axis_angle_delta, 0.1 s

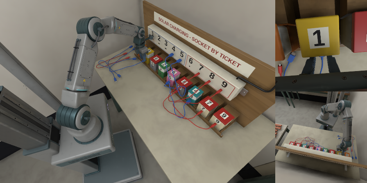R 494 451 69, 9 3 -100, 30 -95 0, 27. Base. Camera 314 -368 784, 7 60 -80, 96 -25 -10

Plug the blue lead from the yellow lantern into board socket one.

position: -3.1 0.5 1.8; rotation: 0.00 0.00 -1.00 4.5; gripper: 3.1
base: 0.0 0.0 0.0
